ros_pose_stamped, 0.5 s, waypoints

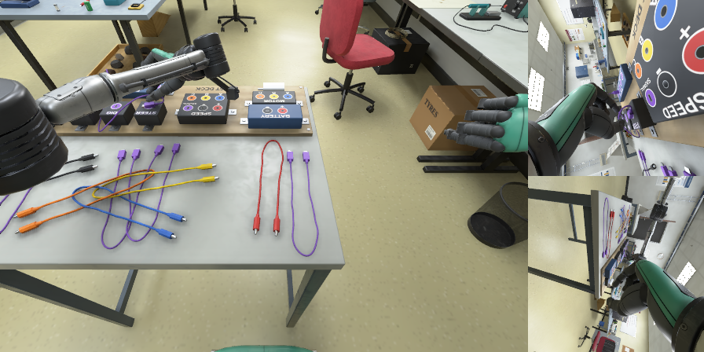R 484 -342 133, 80 21 -56, -26 97 0, 12, tips 15 27 124, 15 66 125, 7 43 74, -10 40 66, -21 39 60. L 686 276 82, -21 80 -56, -96 -28 -5, 6, tips 15 -32 124, 16 -63 125, 6 -43 74, -10 -40 65, -21 -39 59. Base. Head 0 40. Camera 163 0 399, 64 0 -77, 0 -100 0
right_pose: {position: {x: 0.4837, y: -0.3416, z: 0.1333}, orientation: {x: -0.115, y: 0.876, z: 0.059, w: 0.466}}
right_gripper: {position: 0.0124}
right_thumb: {thumb_x: 0.0149, thumb_y: 0.0271, thumb_z: 0.1241}
right_index: {index_x: 0.0155, index_y: 0.0656, index_z: 0.1251}
right_middle: {middle_x: 0.0066, middle_y: 0.0433, middle_z: 0.0740}
right_ring: {ring_x: -0.0097, ring_y: 0.0404, ring_z: 0.0661}
right_little: {little_x: -0.0210, little_y: 0.0386, little_z: 0.0597}
left_pose: {position: {x: 0.6856, y: 0.2762, z: 0.0816}, orientation: {x: -0.713, y: 0.521, z: 0.363, w: 0.299}}
left_gripper: {position: 0.0065}
left_thumb: {thumb_x: 0.0154, thumb_y: -0.0318, thumb_z: 0.1238}
left_index: {index_x: 0.0156, index_y: -0.0632, index_z: 0.1245}
left_middle: {middle_x: 0.0061, middle_y: -0.0434, middle_z: 0.0736}
left_ring: {ring_x: -0.0101, ring_y: -0.0403, ring_z: 0.0655}
left_little: {little_x: -0.0213, little_y: -0.0391, little_z: 0.0590}
base: {forward: 0.0000, left: 0.0000, turn_left: 0.000}
head: {pan: 0.000, tilt: 0.697}

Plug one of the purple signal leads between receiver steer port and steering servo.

right_pose: {position: {x: 0.4836, y: -0.3419, z: 0.1334}, orientation: {x: -0.115, y: 0.875, z: 0.060, w: 0.466}}
right_thumb: {thumb_x: 0.0150, thumb_y: 0.0270, thumb_z: 0.1241}
right_index: {index_x: 0.0154, index_y: 0.0658, index_z: 0.1250}
right_middle: {middle_x: 0.0057, middle_y: 0.0434, middle_z: 0.0738}
right_ring: {ring_x: -0.0097, ring_y: 0.0399, ring_z: 0.0665}
right_little: {little_x: -0.0207, little_y: 0.0386, little_z: 0.0597}
left_pose: {position: {x: 0.6853, y: 0.2782, z: 0.0539}, orientation: {x: -0.712, y: 0.521, z: 0.362, w: 0.300}}
left_gripper: {position: 0.0096}
left_thumb: {thumb_x: 0.0145, thumb_y: -0.0293, thumb_z: 0.1245}
left_index: {index_x: 0.0147, index_y: -0.0645, index_z: 0.1252}
left_middle: {middle_x: 0.0064, middle_y: -0.0434, middle_z: 0.0745}
left_ring: {ring_x: -0.0099, ring_y: -0.0404, ring_z: 0.0664}
left_little: {little_x: -0.0208, little_y: -0.0395, little_z: 0.0593}
base: {forward: 0.0000, left: -0.0001, turn_left: 0.000}
head: {pan: 0.003, tilt: 0.695}
